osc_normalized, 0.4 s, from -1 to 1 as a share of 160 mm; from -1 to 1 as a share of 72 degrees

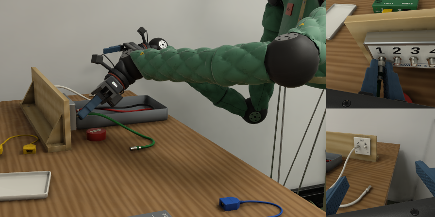R 724 -347 136, 91 41 -7, 41 -87 27, 110. L 894 266 81, 74 35 -57, 16 -92 -36, 11. Camera 978 1631 452, -21 -94 -25, -98 22 0

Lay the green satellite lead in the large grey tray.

[-0.001, -0.004, 0.000, 0.000, 0.000, -0.001, -1.00, 0.001, -0.004, -0.001, -0.647, -0.118, 0.002, 0.99]
